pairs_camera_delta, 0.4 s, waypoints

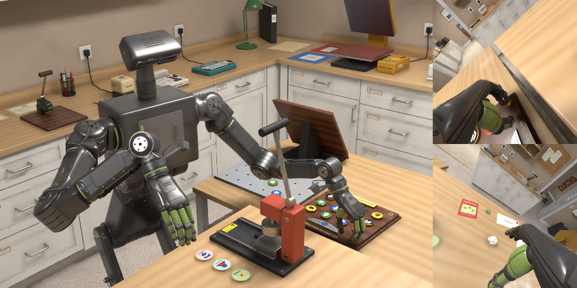R -96 208 1299, 4 91 40, 59 30 -74, 96, tips 15 -12 123, 21 106 124, 4 106 125, -13 107 122, -28 104 102. L 433 294 1719, 0 91 42, -68 -31 66, 30, tips 15 -24 125, 24 -69 125, 6 -69 125, -10 -40 66, -21 -39 60. Base. Camera 1822, -4 -92 -40

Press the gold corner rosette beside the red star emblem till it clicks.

R: position x=-1 y=+0 z=+0 rotation rx=-0.1 ry=+0.0 rz=+0.0 thumb thumb_x=+0 thumb_y=+0 thumb_z=+0 | L: position x=-1 y=+12 z=+6 rotation rx=+0.2 ry=-0.1 rz=+0.1 grip=+1 thumb thumb_x=+0 thumb_y=+0 thumb_z=+0 index index_x=-1 index_y=+0 index_z=+0 middle middle_x=+1 middle_y=-1 middle_z=+0 ring ring_x=+0 ring_y=+0 ring_z=+0 little little_x=+0 little_y=+0 little_z=+0 | base forward=+0 left=+0 turn_left=+0.0
